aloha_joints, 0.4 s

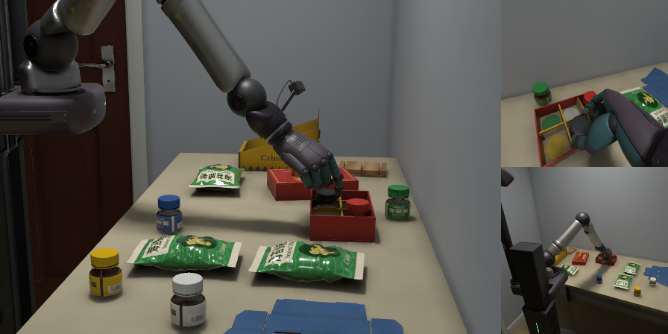R joints 38 56 13 90 -2 -9 28, 648 -252 80, 36 29 -88, 63 -78 0, 30, tips 16 15 124, 15 75 125, 7 45 63, -10 43 56, -22 42 51. Torso joints 726. Base. Camera 473 -1602 458, 2 97 -24, 100 -2 0
[0.655, 0.971, 0.221, 1.570, -0.038, -0.158, 0.495, 0.32, 0.016, 0.015, 0.124, 0.015, 0.075, 0.125, 0.007, 0.045, 0.063, -0.010, 0.043, 0.056, -0.022, 0.042, 0.051, 0.726, 0.000, 0.000, 0.000]

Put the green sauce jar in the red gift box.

[0.406, 0.916, -0.002, 1.478, 0.153, -0.045, 0.596, 0.44, 0.015, 0.008, 0.124, 0.015, 0.086, 0.125, 0.007, 0.044, 0.073, -0.010, 0.040, 0.063, -0.021, 0.040, 0.057, 0.726, 0.000, 0.000, 0.000]
